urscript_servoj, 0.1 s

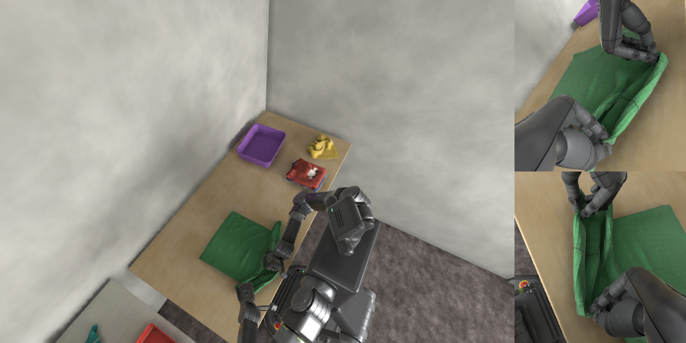R joints 39 12 -86 118 26 -99 64, 202 51 35, -32 -19 -93, 80 47 -37, 0, tips 13 47 123, 21 52 126, 3 45 124, -13 47 121, -28 49 109. L joints 38 79 -90 130 18 -21 35, 255 219 33, 6 -7 -100, -64 76 -9, 0, tips 16 -39 125, 20 -52 126, 6 -50 127, -12 -47 121, -28 -49 109. Torso joints 346. Base. Camera 76 456 1383, 30 -52 -80, -87 -50 0
servoj([0.6732, 0.2058, -1.5022, 2.0583, 0.4561, -1.7222, 1.1162]) # right
rq_move(255) # right
set_thumb([0.013, 0.047, 0.123]) # right
set_index([0.021, 0.052, 0.126]) # right
set_middle([0.003, 0.045, 0.124]) # right
set_ring([-0.013, 0.047, 0.121]) # right
set_little([-0.028, 0.049, 0.109]) # right
servoj([0.6581, 1.3809, -1.5623, 2.2660, 0.3182, -0.3609, 0.6171]) # left
rq_move(255) # left
set_thumb([0.016, -0.039, 0.125]) # left
set_index([0.020, -0.052, 0.126]) # left
set_middle([0.006, -0.050, 0.127]) # left
set_ring([-0.012, -0.047, 0.121]) # left
set_little([-0.028, -0.049, 0.109]) # left
set_torso([0.346])
set_base([0.000, 0.000, 0.0000])

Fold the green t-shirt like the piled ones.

set_thumb([0.019, 0.075, 0.108]) # right
set_index([0.019, 0.033, 0.117]) # right
set_middle([0.005, 0.038, 0.120]) # right
servoj([0.6577, 1.3873, -1.5635, 2.2663, 0.3198, -0.3548, 0.6144]) # left
set_thumb([0.018, -0.066, 0.112]) # left
set_index([0.020, -0.038, 0.119]) # left
set_middle([0.005, -0.043, 0.122]) # left
set_ring([-0.013, -0.051, 0.122]) # left
set_little([-0.029, -0.052, 0.109]) # left
set_base([0.000, 0.000, -0.0001])
